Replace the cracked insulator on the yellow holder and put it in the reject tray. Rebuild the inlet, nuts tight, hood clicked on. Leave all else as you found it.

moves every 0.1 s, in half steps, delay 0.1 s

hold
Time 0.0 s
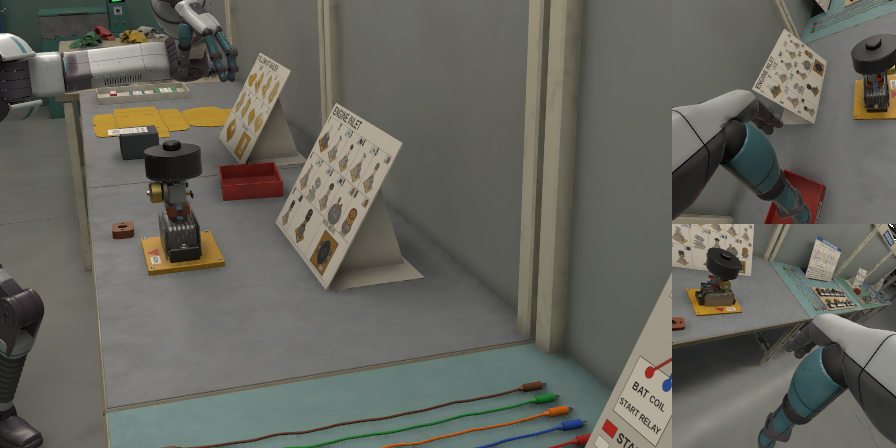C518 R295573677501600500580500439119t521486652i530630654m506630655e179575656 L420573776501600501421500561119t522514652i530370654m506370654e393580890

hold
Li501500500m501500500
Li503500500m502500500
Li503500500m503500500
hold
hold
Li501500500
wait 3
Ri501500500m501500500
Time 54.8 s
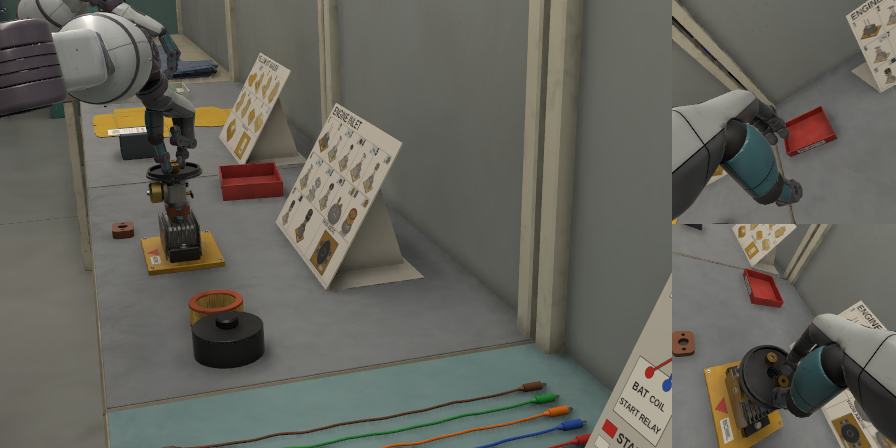C518 R417602678499600501555500583010t523537653i524580655m509555582e394536540 L386574790500600501405500470070t521487653i534397655m509397654e273574834

R499484502499580498500m500501505
R499482502498586499500m500500503
R499482502498592499500m500500503e542446590
R499488502498600499500m500500503e547440616
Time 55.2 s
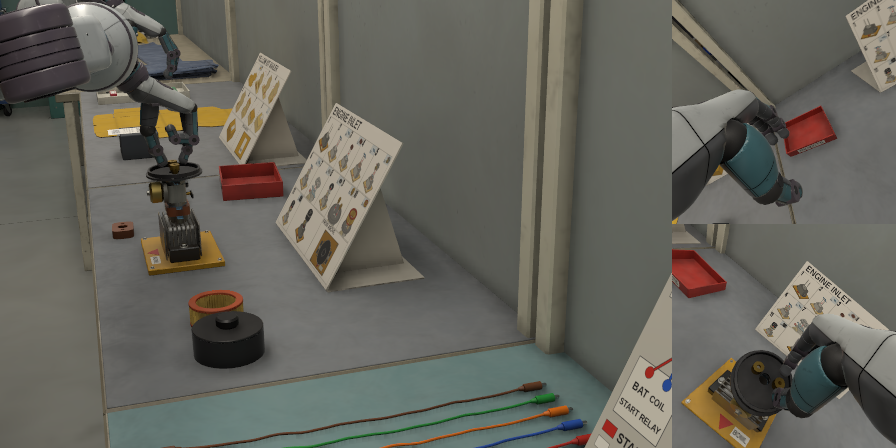C518 R416598678499600502592500539010t522537653i524580655m509554590e399533548 L386574790500600501405500470070t521487653i534397655m509397654e273574834

R499496502495606497500e551444632
R499498504495610497500m500500502
R501498504496614499500e538464641
R501498504496610499500e534488623
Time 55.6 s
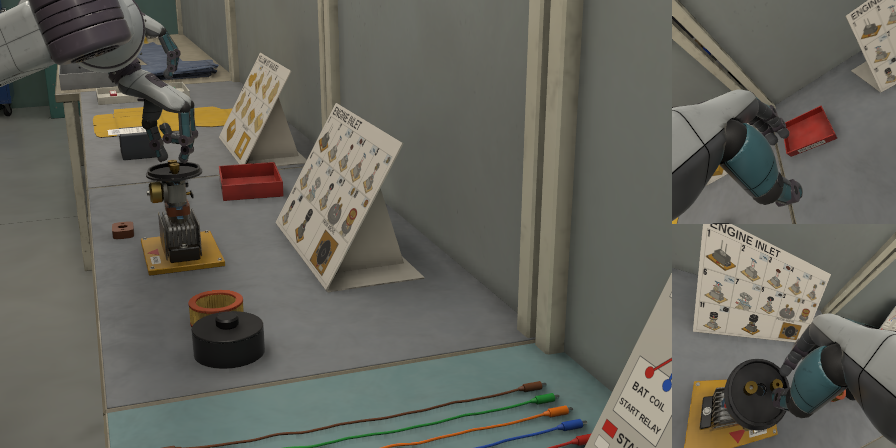C518 R416598678500600503593501464010t522537653i524580655m509555592e408523572 L386574790499600501405500470070t521487653i534397655m509397654e273574834

R501498502494604500500
R499500502494600500500
R501500502496608501500e513498573
R501502502496618501500e508496556
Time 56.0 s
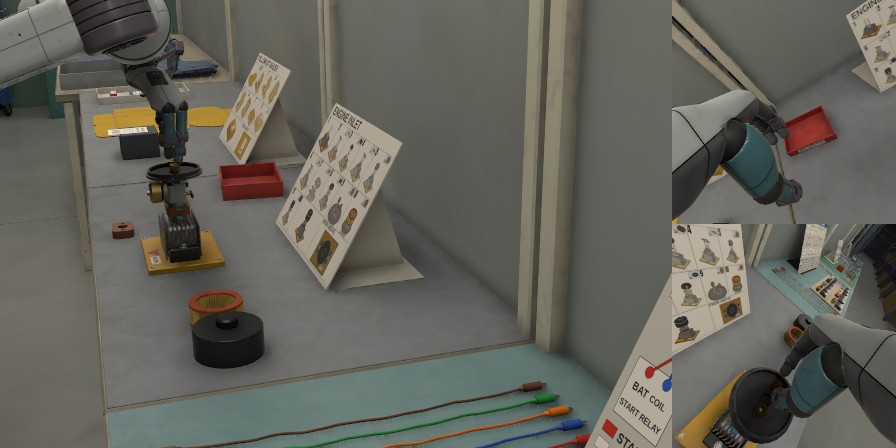C518 R416597679501600501543501410010t522537653i524580655m509554593e414523592 L386574790499600501405500470070t521487653i534397655m509397654e273574834

R501500502498624501500
R502500501498624501500e504508507
R504500499499624502500e499504490
R502500499501624502500
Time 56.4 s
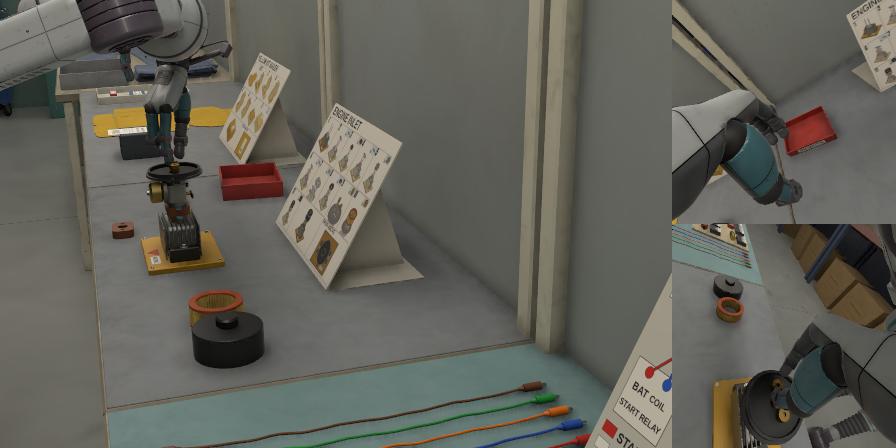C518 R416598679502600500457500410010t522537653i524580655m509554593e416523598 L386574790500600501405500470070t521487653i534397655m509397654e273574834

R502500499501624502500e491504442
R502500499501624502500
R502500499502624501500
R501500498502624501500e468500393
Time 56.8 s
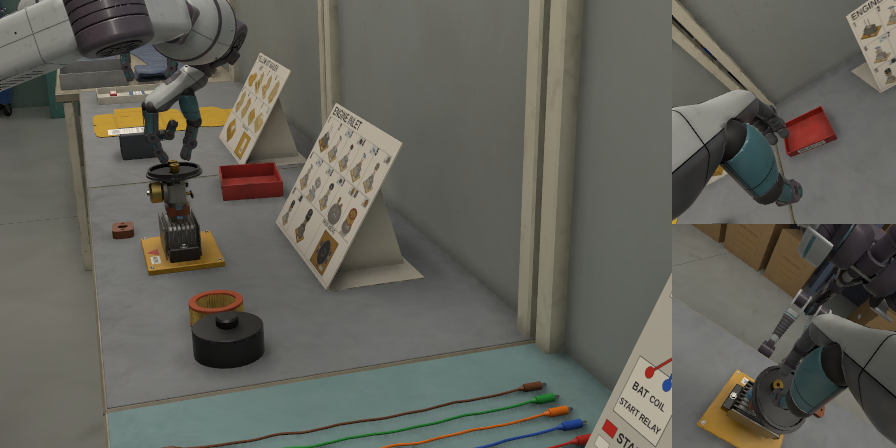C518 R417598679501600498403501477010t522537653i524580655m509554593e414523589 L386574790500600501405500470070t521487653i534397655m509397654e273574834

R501498496504626501500
R501500496504624501500
R499510496504622501500e439484386
R499516498504618499500i500498500
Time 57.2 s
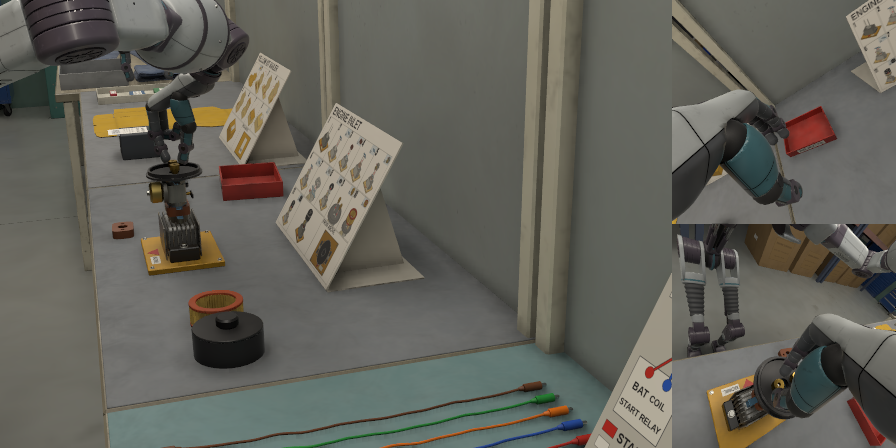C518 R417598678500600497421501561010t522537653i524580655m509554593e406523567 L386574790500600501405500470070t521487653i534397655m509397654e273574834

R498516501506604498500t499503501i500495500
R498514501506592498500
R498512501504580499500t500504500i500500499
R499506498504550499500t500502499i500496499
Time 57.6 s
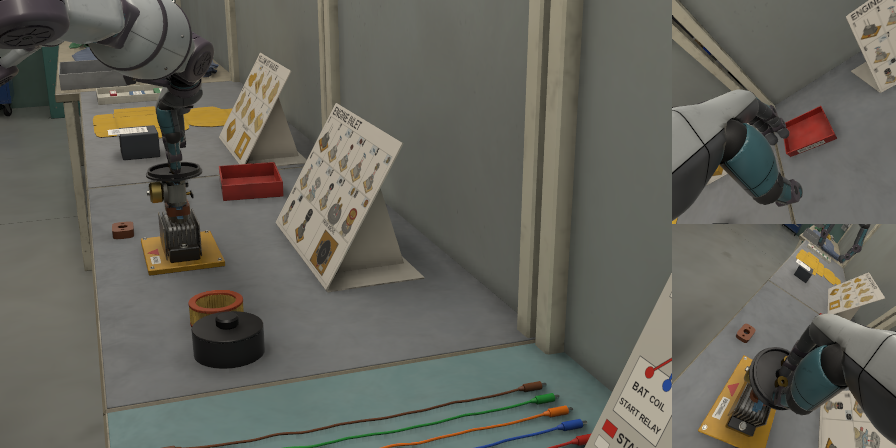C518 R417602678499600499482501598007t521539654i523577655m509554593e394514552 L386574790500600501405500470070t521487653i534397655m509397654e273574834

R499502498t500505498i501492498m500500497
Rt501510497i502487497m500499496
hold
R502500499499494498500t501511497i502486496m500500496
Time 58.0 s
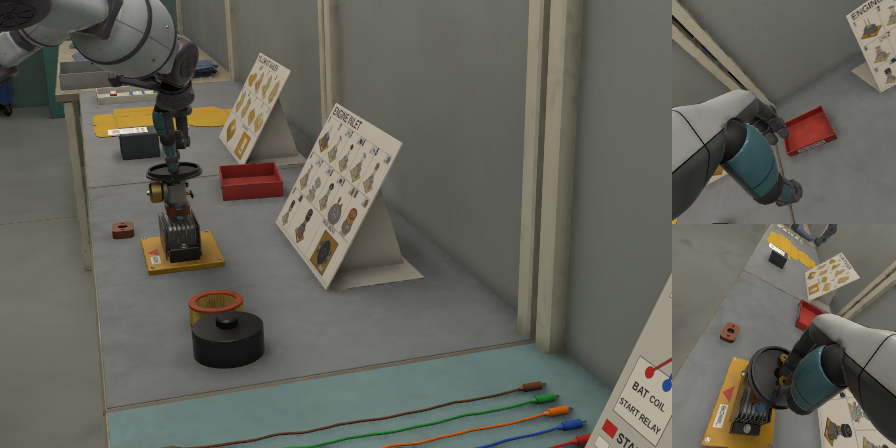C518 R417602678499600500497500600003t522541653i524575655m509554590e390508551 L386574790500600501405500470070t521487653i534397655m509397654e273574834

R502502499499470498500m500500496
R502502499500442500500m500500496e541566506
R504502499501424502500m500500496
R504502501501408502500m500500496
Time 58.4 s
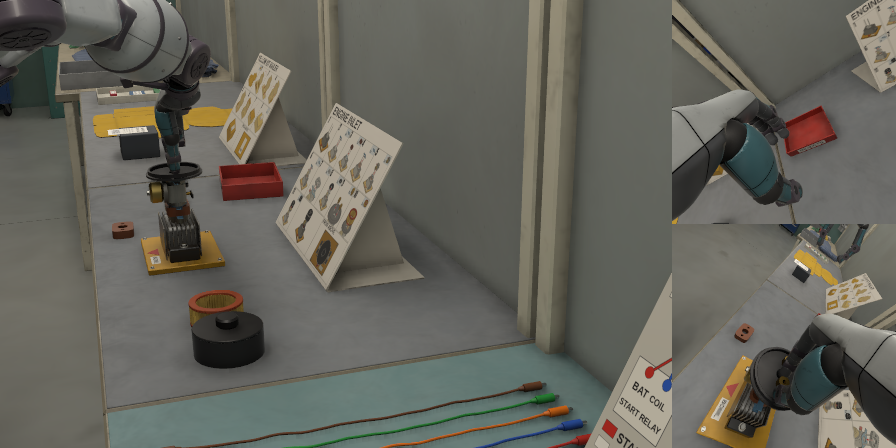C518 R417602678500600500469500595003t522541653i524575655m509554585e394515551 L385574790500600501405500470070t521487653i534397655m509397654e273574834

R502502501498394501500e563544577
R502502501498382501500m500500496
R503502503499378502500e561518616
R503502503497376503500
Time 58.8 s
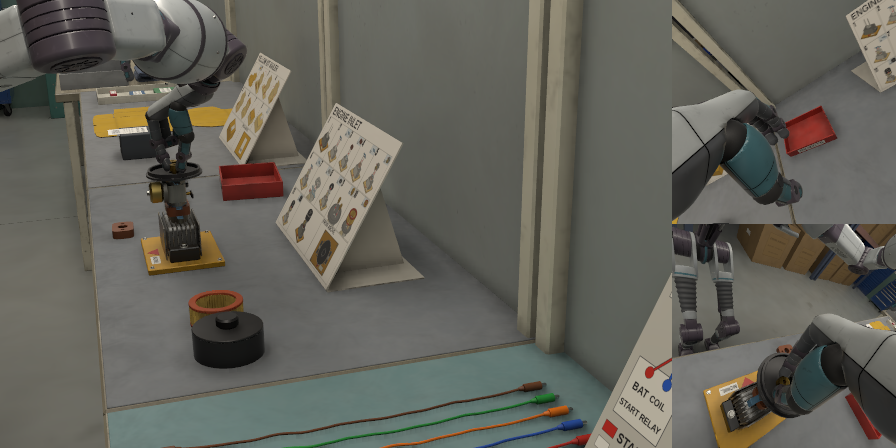C518 R417602678500600501411500546003t522542653i524575655m509554580e406525564 L385574790500600501405500470070t521487653i534397655m509397654e273574834

R501502504496376501500m500502499e542500621
R499502504496374499500
R499500504498374499500e521492598
R499500502498376499500
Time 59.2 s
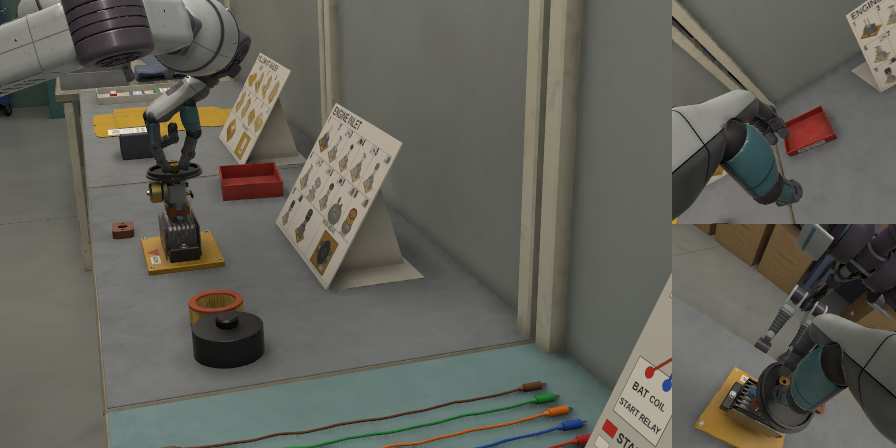C518 R417602679499600501409500460004t522542653i524575655m509556579e414527586 L386574790499600501405500470070t521487653i534397655m509397654e273574834

R499500502497376497500e506486564
R499502502497376497500
R496500501497374497500e498486525
R496500501498374499500
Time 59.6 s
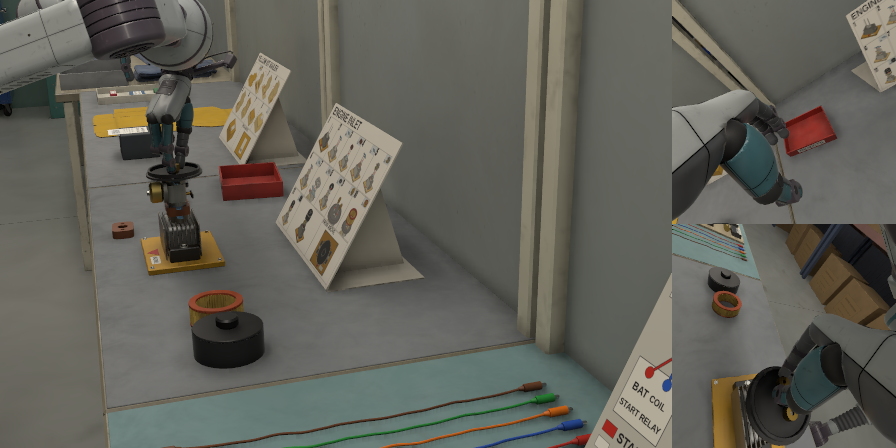C518 R417602679500600501474501403004t522541653i524575655m509556579e416525598 L386574790500600501405500470070t521487653i534397655m509397654e273574834

R498500499498376499500e492486477
R498502499499376498500
R498500499501376498500e481490428
R497500497502378499500
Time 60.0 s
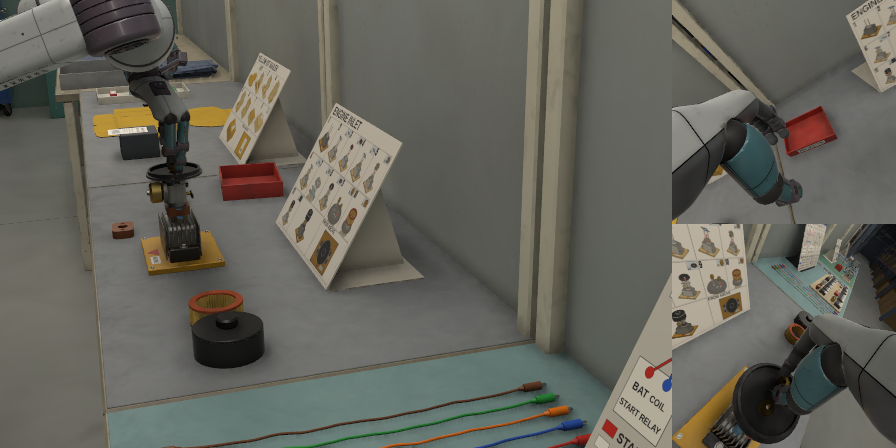C518 R417602679500600500559500420004t522541653i524575655m509556579e415523594 L386574790500600501405500470070t521487653i534397655m509397654e273574834

R497502497502378499500e468508384
R497502497502382499500
R497502497502388499500e456534361
R497502497504394501500
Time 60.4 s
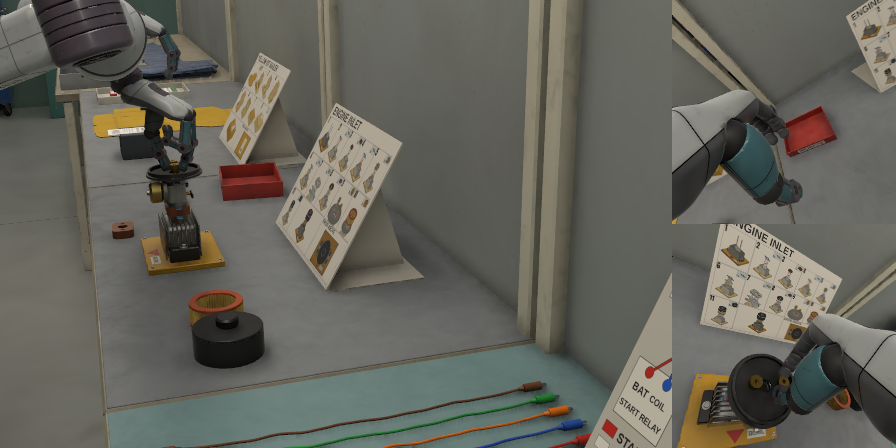C518 R417602678500600499600500492004t523541653i524575655m509556579e409525572 L386574790500600501405500470070t521487653i534397655m509397654e273573834

R499502496504400501500e446546380
R499502496504406501500e446534396
R499502498504414501500t499505499i501493498e450514420
R499504498504424501500t499500500i500499500e460508442
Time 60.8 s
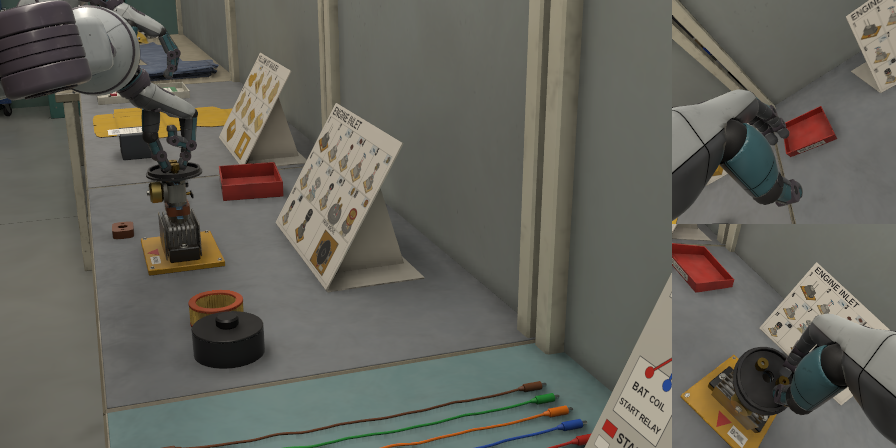C518 R417602678500600499581500558004t523541653i524575655m509556579e399532549 L386574790500600501405500470070t521487653i534397655m509397654e273574834

R501502498502430501500t500499500i500501500
R501502498503434503500
R502502499503456503500t500499500i500500499
R502502499502482501500t500498500
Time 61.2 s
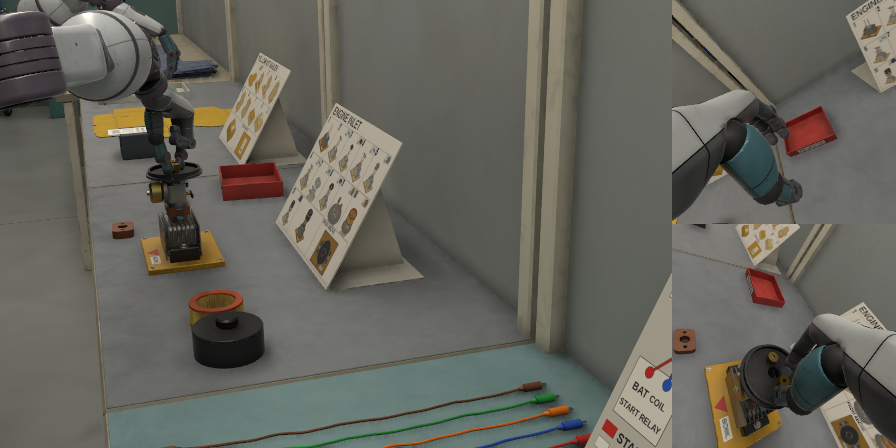C518 R417602678500600500545500590007t522540653i523578655m509556579e394534541 L386574790500600501405500470070t521487653i534397655m509397654e273574834

Rt500497500i500502500
hold
Rt500499500
Ri500501500m500499505
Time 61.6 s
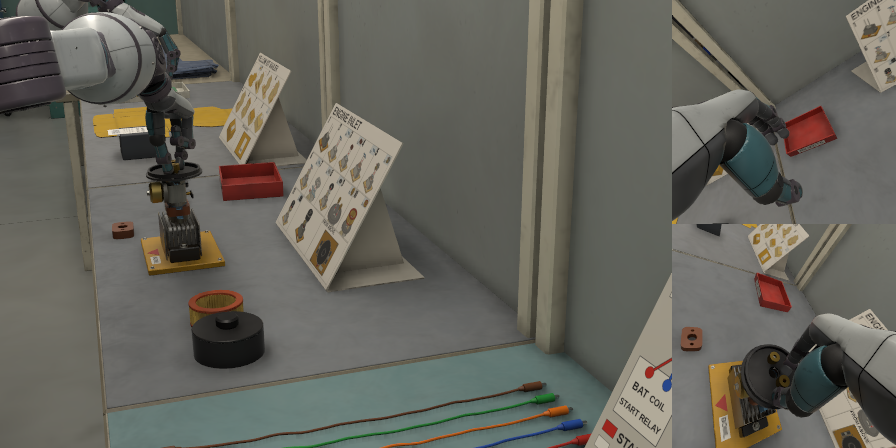C518 R417602678500600501541499591010t522538653i523579655m509556579e393535540 L386574790500600501405500470070t521487653i534397655m509397654e273574834

R500498500500512500500
R498492501500540500500t500499500m500500502e508514506
R498486501500562500500m500500501e515510517
R498486501500572500500m500499504
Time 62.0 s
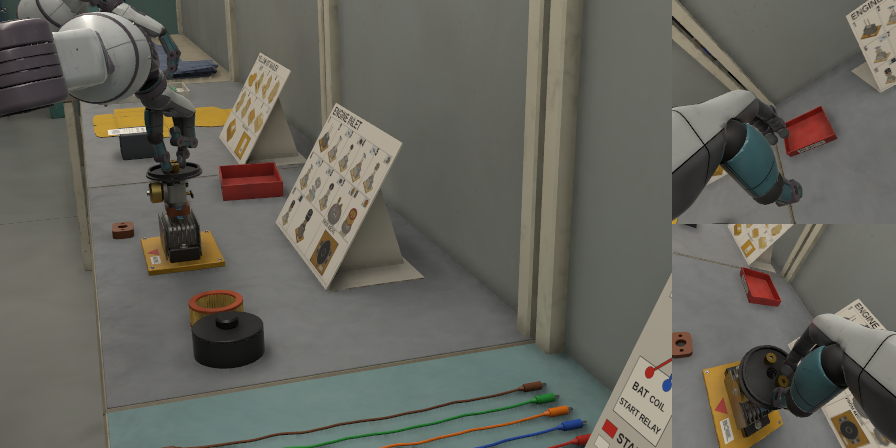C518 R417602678499600501557500582010t522537653i523580655m509555583e394536540 L386574790500600501405500470070t521487653i534397655m509397654e273574834

R499482502499580498500m500499506
R499482502498588499500t499499501m499501505
R499484502498594499500m499501504e543444596
R499490502498600499500e547440616
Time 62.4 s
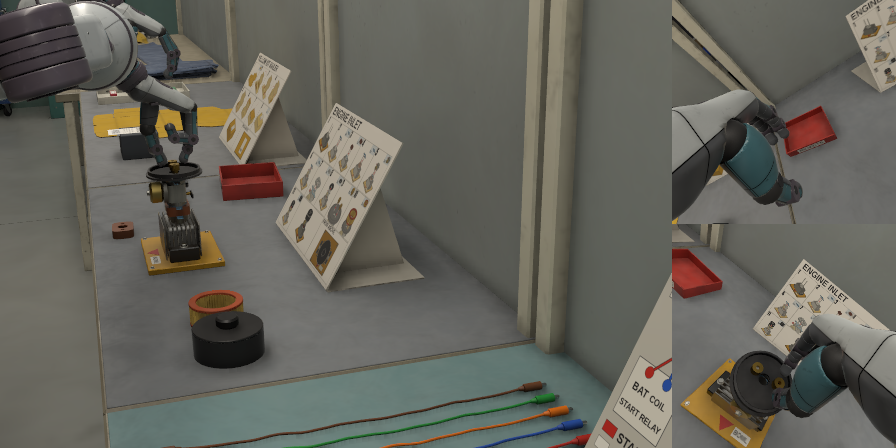C518 R416598678499600502593500536011t522536653i523580655m509555589e399532549 L386574790500600501405500470070t521487653i534397655m509397654e273574834

R499496502495606497500m500500502e549444634
R501500504495612497500m500500502
R501500504496616499500e538468641
R499500504494610500500m500499502e537496619
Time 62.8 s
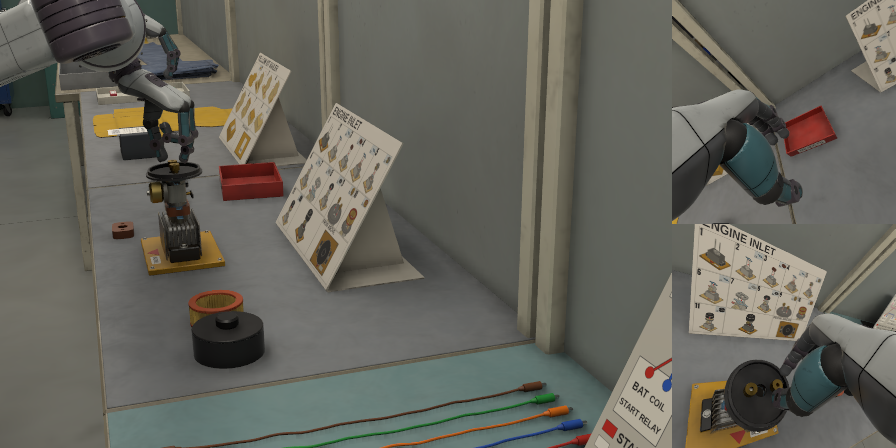C518 R416598678500600503592501460012t521536654i524580655m508555591e409523573 L386574790499600501405500470070t521487653i534397655m509397654e273574834

R499498502494600500500
R501502502496600501500e521510579
R502500501496610501500e511494565
R501500502496620501500e507494550
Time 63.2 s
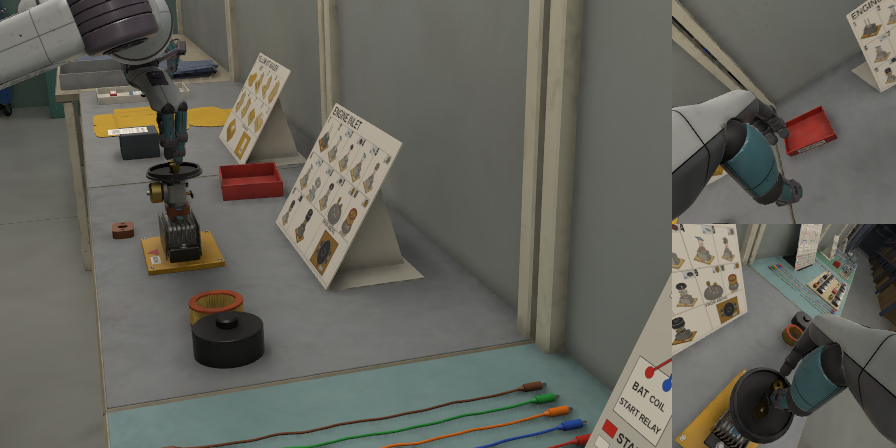C518 R416598679501600502539501408011t521536654i524580655m508554593e414523592 L386574790499600501405500470070t521487653i534397655m509397654e273574834

R501500502496624501500e504498532
R502502501499624502500
R502500499501624502500e500508484
R501500498501624502500
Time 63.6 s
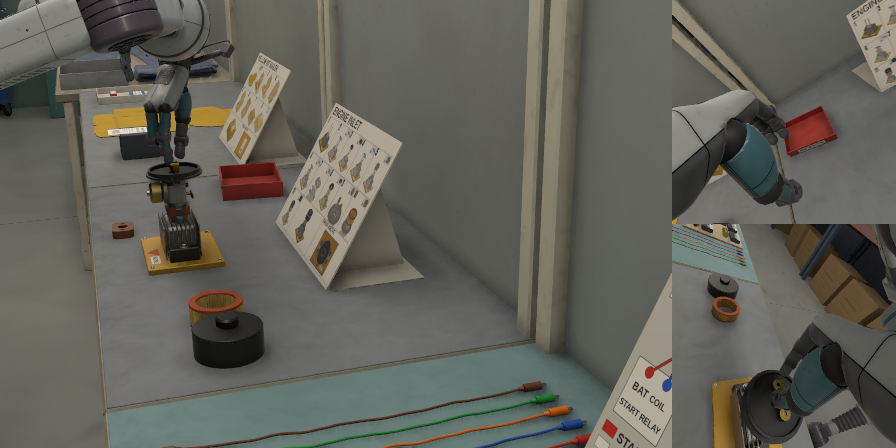C518 R416598679502600500453501412011t521536654i524580655m508554593e415523598 L386574790500600501405500470070t521487653i534397655m509397654e273574834

R502500499501624502500e491506442
R502502499501624504500
R502500499502624501500e477504405
R503500497502624501500
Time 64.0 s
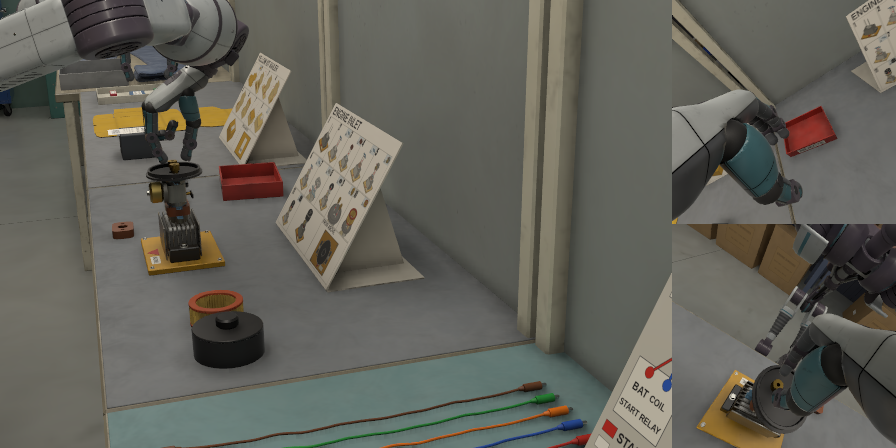C518 R417598679501600498402500481011t521536654i524580655m508554593e414524588 L386574790500600501405500470070t521487653i534397655m509397654e273574834

R501498496504624501500e455494382
R499504496504624501500
R499510498504622499500e437482386
R499516498506616498500t500504500i500497500e434472404
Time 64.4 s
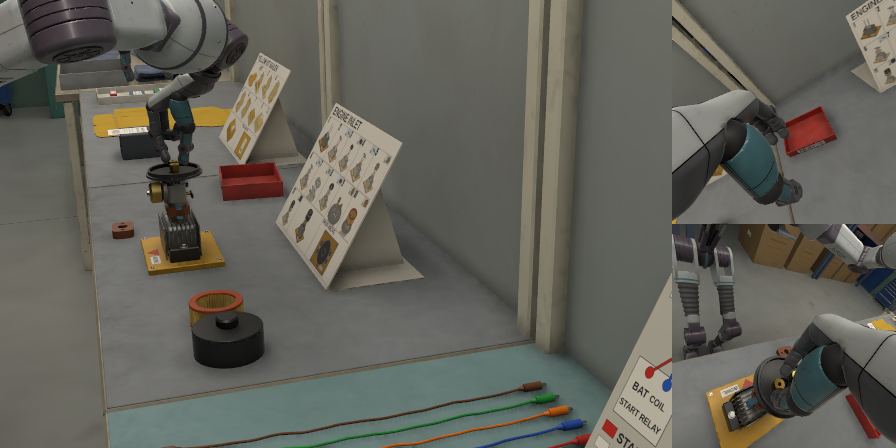C518 R417598678500600497424501565011t521536654i524580655m508554593e405522566 L386574790500600501405500470070t521487653i534397655m509397654e273574834

R498516499506602498500t500507500i500494500e438460427
R498514499506590498500e441442455
R498510501504574499500t500506499i500499499e449432480
R500506500504542499500t500503499i500496499e469458493
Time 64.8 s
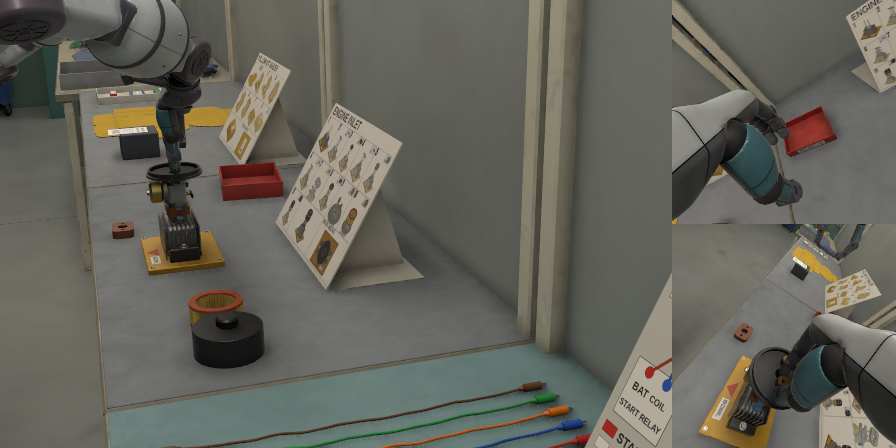C518 R417602678499600499485501599005t521541654i523577656m508554593e393513552 L386574790500600501405500470070t521487653i534397655m509397654e273574834

R500502500t502510497i502489497m500500498
Rt503517495i503482495m500499496
Rt503520493i503480493
Rm500500496
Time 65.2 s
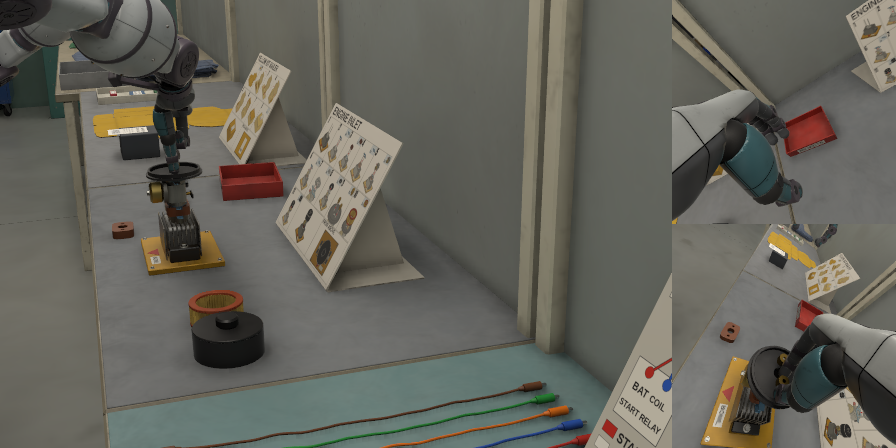C518 R417602678499600500496499600002t521542653i524576655m508554590e389507551 L386574790500600501405500470070t521487653i534397655m509397654e273574834

Rm500500496
R500502500500480500500m500500496
R502502499500448500500m500500496
R502502499500428500500
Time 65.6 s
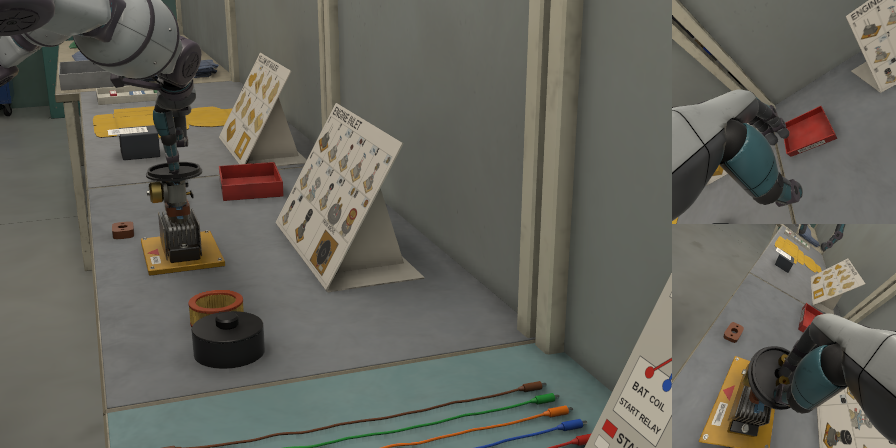C518 R417602678500600500486500599002t520542653i524575655m508554585e390510551 L385574790500600501405500470070t521487653i534397655m509397654e273574834

R502502501498414501500i503481494m500500496
R501502502498398501500e562544571
R501502502499386502500t503518494m500500497
R501502504499378502500m500501498
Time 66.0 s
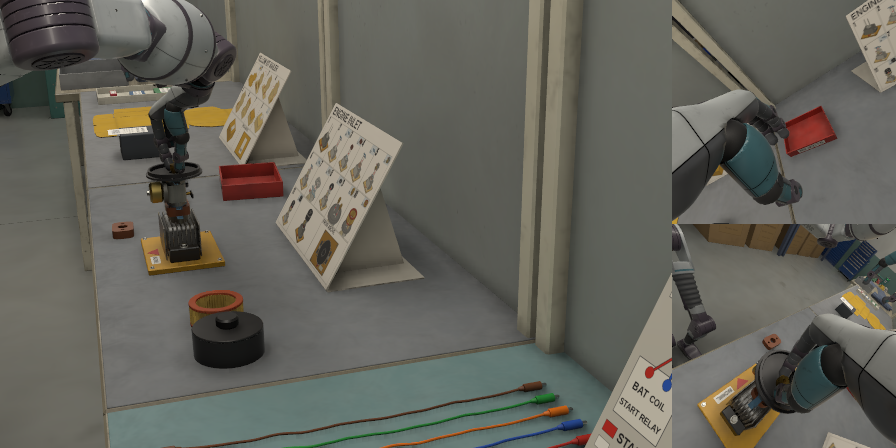C518 R417602678500600501428500569002t521543653i524576655m509554581e401523558 L386574790500600501405500470070t521487653i534397655m509397654e273574834

R501502504496376501500e554508622
R499500502496376501500m500502498
R499498502496376499500
R499500502496376499500e525494603
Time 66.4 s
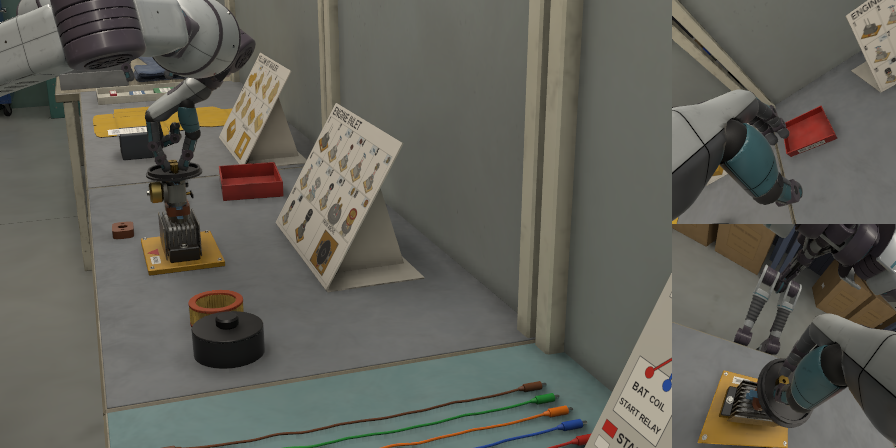C518 R417602679499600501401500488003t522542653i524575655m509556579e412527579 L386574790499600501405500470070t521487653i534397655m509397654e273574834

R498498501496376499500
R498498501495376497500e508484570
R498498501497374497500
R498496499497374497500e499484527
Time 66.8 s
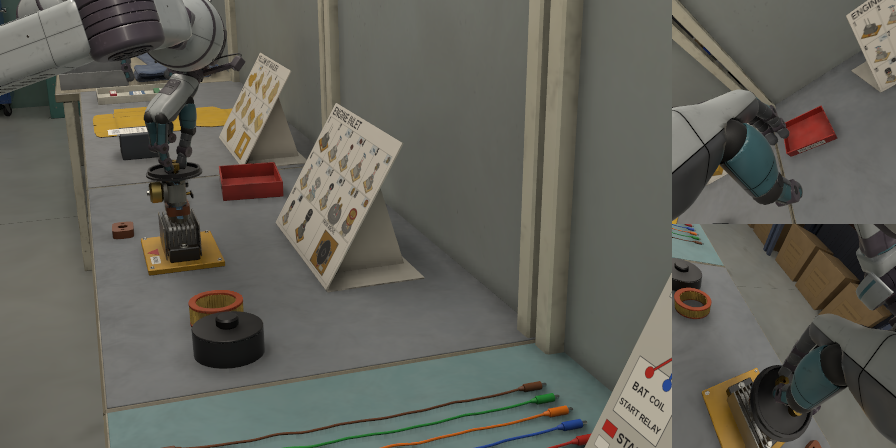C518 R417602679500600501448500415003t522542653i524575655m509556578e416526596 L386574790499600501405500470070t521487653i534397655m509397654e273574834

R498498499498376499500
R498498499499376498500e492484484
R499498498499376498500
R499498498501376498500e483488434
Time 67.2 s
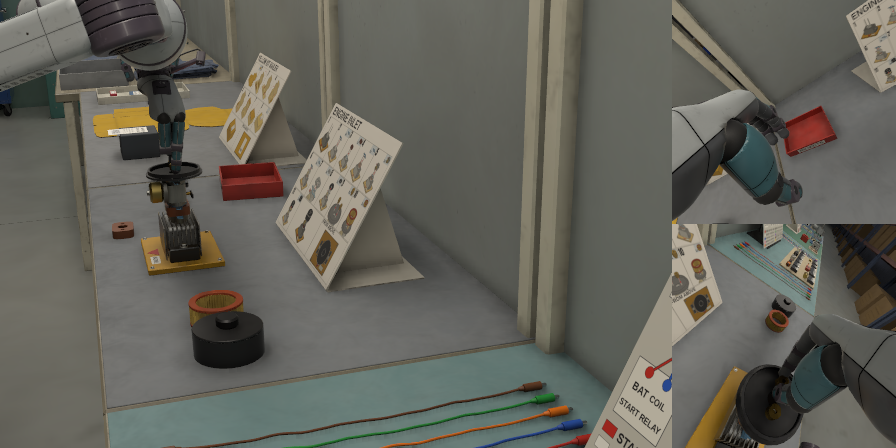C518 R416602679499600500534500406003t522542653i524575655m509556578e416524597 L386574790500600501405500470070t521487653i534397655m509397654e273574834

R499498496501378498500
R499498496501380498500e471504388
R499500496502382499500
R499500498504386499500e456530361
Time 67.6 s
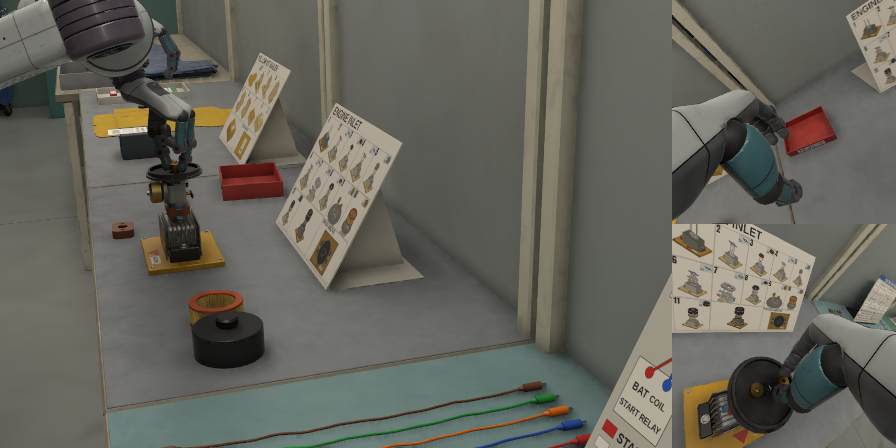C518 R416602678500600499594500466003t522542653i524575655m509556578e412523580 L386574790500600501405500470070t521487653i534397655m509397654e273574834

R499500498504390501500
R499498498504398501500
R501500498504406501500e446532394
R499500498504412501500
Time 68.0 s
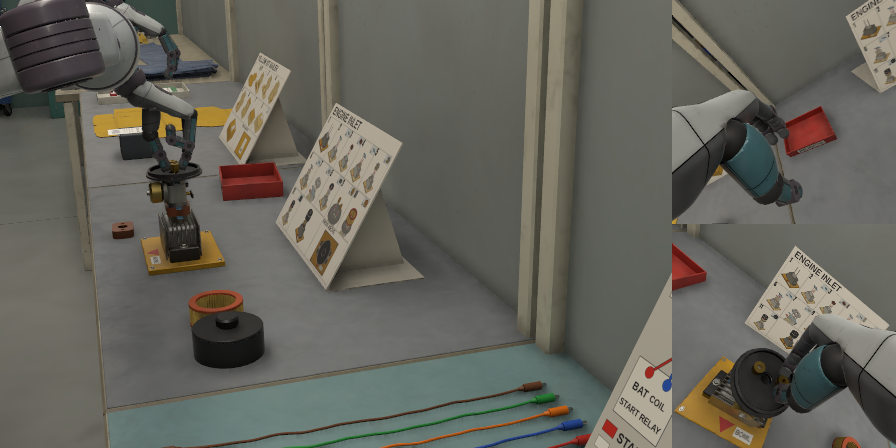C518 R417602678500600499591501540003t522543653i524575655m509556578e403531555 L386574790500600501405500470070t521487653i534397655m509397654e273574834

R500498500504420501500e460524432
R502500499505426503500
R501500498505430503500
R502500499504450501500e488514478
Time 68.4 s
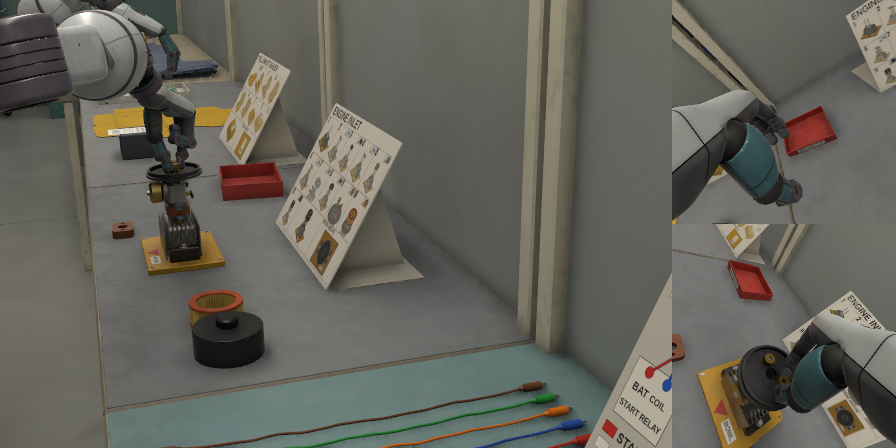C518 R417602678500600499555501583003t522543653i524575655m509556578e395535542 L386574790500600501405500470070t521487653i534397655m509397654e273574834

hold
R500498500502494501500
hold
R500500500
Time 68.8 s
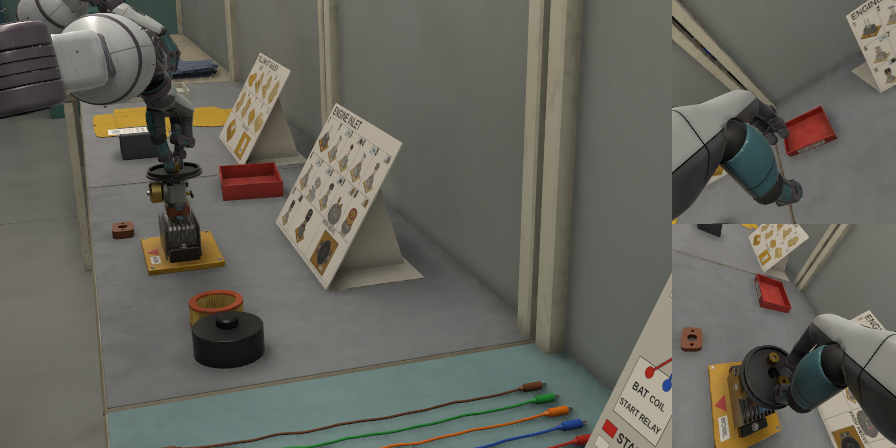C518 R417602678500600501541499591003t522543653i524575655m509556578e394537539 L386574790500600501405500470070t521487653i534397655m509397654e273574834

hold
hold
R500484500
R500466500
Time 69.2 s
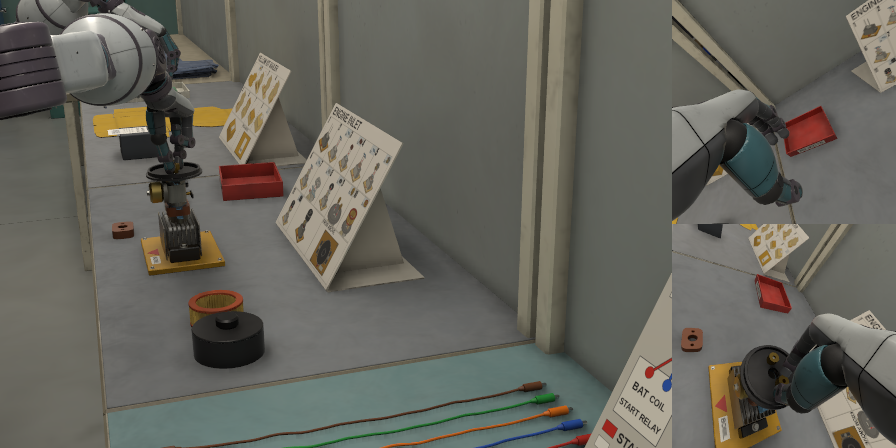C518 R417602678500600501541499591003t522543653i524575655m509556578e394537539 L386574790500600501405500470070t521487653i534397655m509397654e273574834

R504454493498502501500
R514456482498504501500
R535474458500508500500e474502470
R551498435500514500500e464516456
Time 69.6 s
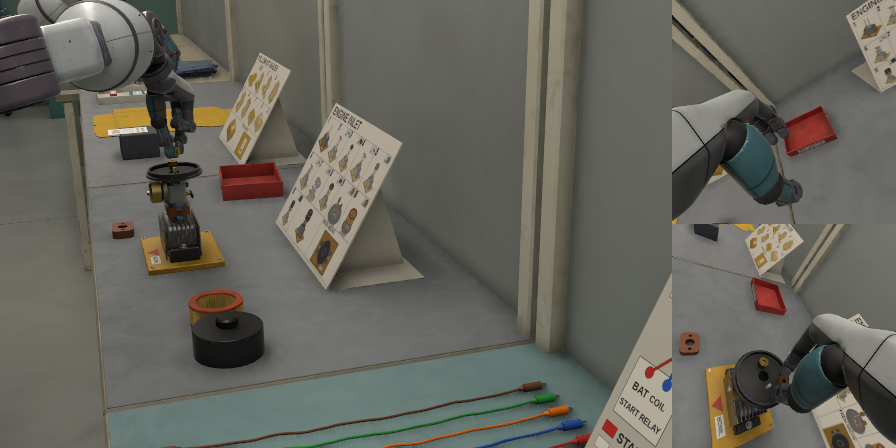C518 R419593676500600501542499591003t522543653i524575655m509556578e392535538 L386574790500600501405500470070t521487653i534397655m509397654e273574834

R552528431501516502500e466528455
R545550441500516500500
R536580456500516500500
R529604468498518501500
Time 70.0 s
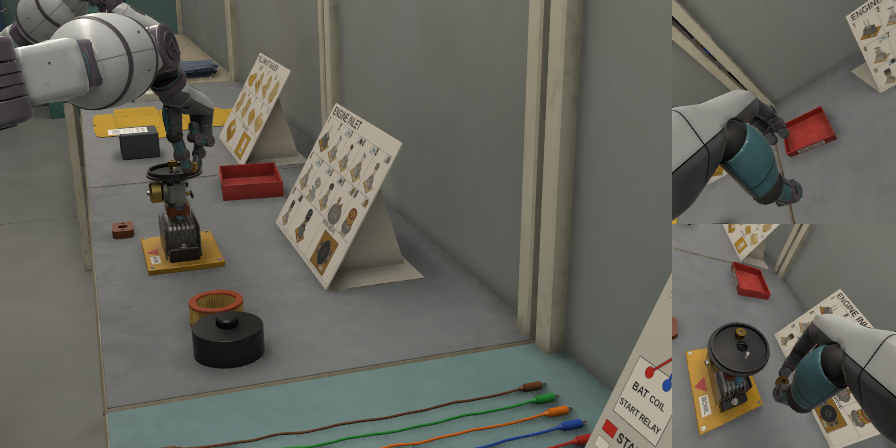C518 R429600662499600501552499585003t522543653i524575655m509556578e385540529 L386574790500600501405500470070t521487653i534397655m509397654e273574834

R524620471498520499500e497536488
R523624469499520498500e497538490
R521622470499520498500e500540492
R520618472499518498500e505540497
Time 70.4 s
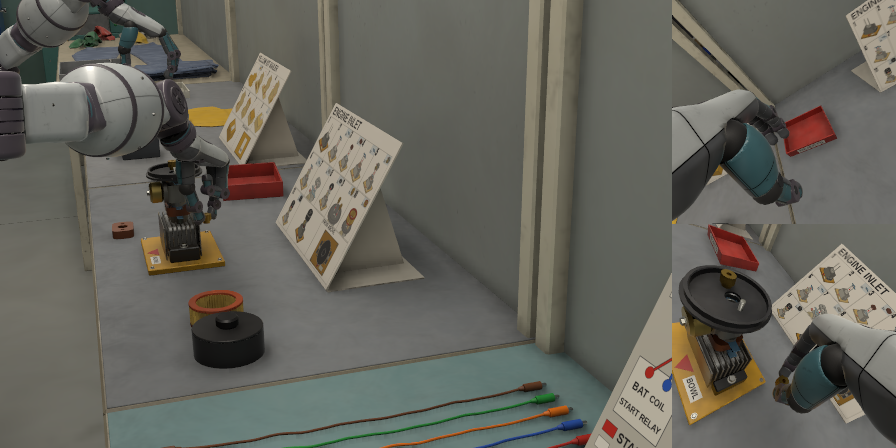C518 R435624656499600501564500577003t522543653i524575655m509556578e384549527 L386574790500600501405500470070t521487653i534397655m509397654e273574834

R511604481499512498500e507538502 Le500500500
R506582492e507530504
R500558500499502498500e510522508
R501536502e508512506
